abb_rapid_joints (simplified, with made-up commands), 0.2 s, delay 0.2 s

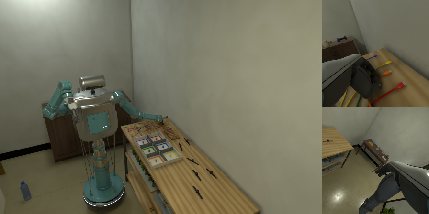R joints 114 31 -50 71 66 -115 30, 505 -258 638, 0 0 -100, 100 0 0, 96, tips 15 -12 123, 21 106 124, 4 106 125. L joints -8 32 59 54 -22 -70 130, 4 787 -3, 4 47 -88, 99 -13 -2, 0, tips 18 -38 107, 20 -52 108, 6 -43 66. Torso joints 447. Base. Camera 1902 -479 1406, -75 48 -46, 53 85 3
T_ROB_R: MoveAbsJ [114.5,31.3,-49.7,71.5,65.5,-115.2,30.0], v10, fine, tool0;
T_ROB_R: g_MoveTo 96.0;
T_ROB_R: Set_thumb [15.0,-12.0,123.1];
T_ROB_R: Set_index [21.2,105.6,124.3];
T_ROB_R: Set_middle [4.0,106.3,125.3];
T_ROB_L: MoveAbsJ [-8.3,31.7,58.5,53.7,-21.9,-70.3,129.5], v10, fine, tool0;
T_ROB_L: g_MoveTo 0.0;
T_ROB_L: Set_thumb [18.1,-38.3,106.6];
T_ROB_L: Set_index [19.5,-51.7,108.3];
T_ROB_L: Set_middle [6.3,-43.4,66.0];
Set_torso [446.9];
Set_base [0.0,0.0,0.0];

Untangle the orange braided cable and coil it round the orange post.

T_ROB_R: MoveAbsJ [114.5,31.5,-49.6,71.6,65.6,-115.2,30.0], v10, fine, tool0;
T_ROB_L: MoveAbsJ [-11.4,27.1,63.3,66.5,-18.8,-72.6,128.7], v300, fine, tool0;
T_ROB_L: Set_thumb [18.1,-41.3,105.6];
T_ROB_L: Set_index [19.5,-48.7,106.3];
T_ROB_L: Set_middle [6.3,-44.1,66.0];
